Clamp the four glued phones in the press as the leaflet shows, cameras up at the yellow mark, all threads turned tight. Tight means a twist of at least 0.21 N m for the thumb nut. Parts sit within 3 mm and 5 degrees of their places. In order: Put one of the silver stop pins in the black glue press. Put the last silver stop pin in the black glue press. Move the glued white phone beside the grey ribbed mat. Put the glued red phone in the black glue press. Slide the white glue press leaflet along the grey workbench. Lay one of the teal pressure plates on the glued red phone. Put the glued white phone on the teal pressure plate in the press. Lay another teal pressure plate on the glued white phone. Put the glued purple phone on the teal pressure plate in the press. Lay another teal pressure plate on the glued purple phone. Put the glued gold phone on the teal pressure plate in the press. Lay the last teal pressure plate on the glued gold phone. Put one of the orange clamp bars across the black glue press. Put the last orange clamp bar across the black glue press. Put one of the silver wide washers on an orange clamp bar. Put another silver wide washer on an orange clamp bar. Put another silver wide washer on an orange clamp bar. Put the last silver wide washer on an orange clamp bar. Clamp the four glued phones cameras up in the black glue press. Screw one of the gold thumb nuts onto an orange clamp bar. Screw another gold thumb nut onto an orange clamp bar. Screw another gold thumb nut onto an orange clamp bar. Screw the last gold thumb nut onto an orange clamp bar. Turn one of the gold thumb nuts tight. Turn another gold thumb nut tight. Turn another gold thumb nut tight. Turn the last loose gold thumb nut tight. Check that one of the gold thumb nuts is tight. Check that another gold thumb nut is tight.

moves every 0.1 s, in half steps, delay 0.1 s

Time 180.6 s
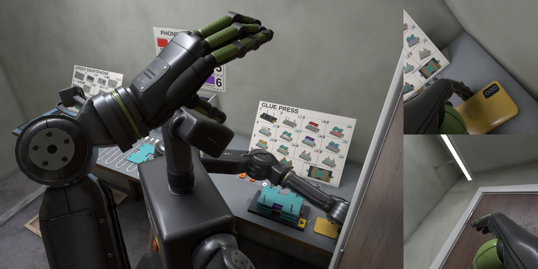C534 R508536338579539547536408517096t515488623i521606624m504606625r487607622l472604602e480601272 L615726424501600501452501412076t515499624i524408626m506409625r491460566l479461560e543664448

Lt500493501i500497500m500501500
Lt500492500
Lt501493501i500504501m500502500
Lt501486501i500510501m500507500r500500498l500500498
Lt501478499i499513500m500512499r500500497
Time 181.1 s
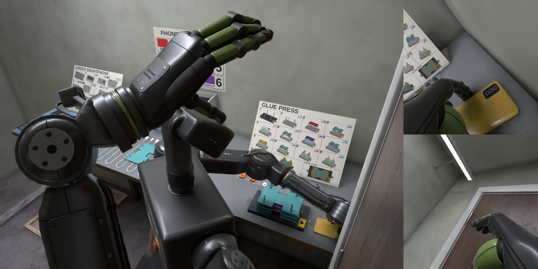C534 R508536338579539547536408517096t515488623i521606624m504606625r487607622l472604602e480601272 L614725423501600501452501412073t514497624i524408626m506409625r491460566l479461560e543664448

Lt502475498i499511500m500512499l501500497
Lr500500497
Lt502475498r500500497l501499497
hold
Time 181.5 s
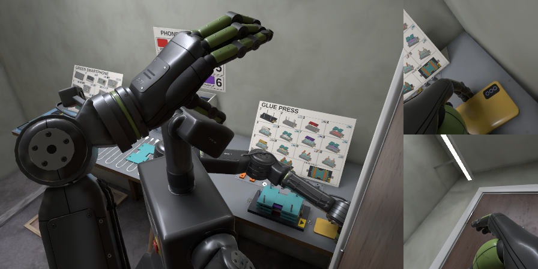C534 R508536338579539547536408517096t515488623i521606624m504606625r487607622l472604602e480601272 L614725423501600500452501412070t515496624i523411626m506411625r491460562l479461556e543664448

Lr499500497l500500498
L499502506r499500497l500500498
L499500506
L499494506t501475498r500499497l500499498
L499488506
